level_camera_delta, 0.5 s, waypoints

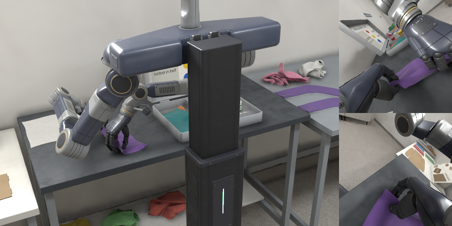R -231 908 1508, 0 100 -1, -83 -1 -56, 22, tips 15 28 124, 24 65 125, 7 64 125, -10 41 66, -22 39 59. L -317 883 1638, 17 98 12, -79 21 -57, 0, tips 15 -45 122, 23 -57 125, 6 -58 123, -11 -43 56, -22 -42 51. Base. Camera 924, -2 45 89, 100 3 0

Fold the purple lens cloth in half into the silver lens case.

R505500503500500500487t500506500i500492500m500491500r500500500l500500500 L500500500500500500501t502490496i499508497m500503499r500500500l501500500 B500500500
